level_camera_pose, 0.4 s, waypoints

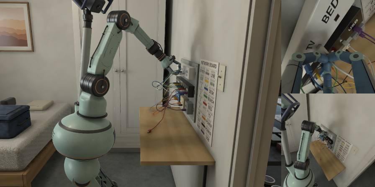R 264 198 1456, 72 69 0, -69 72 -6, 0, tips 0 -8 131, 8 2 133, -8 2 133. Base. Camera 1344, 0 23 97, 100 -1 0
R566550614572569500431572494000t500500500i500500500m500500500 B500500500

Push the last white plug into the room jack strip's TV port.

R569550614573569500431572494004t500511492i481491483m520491483
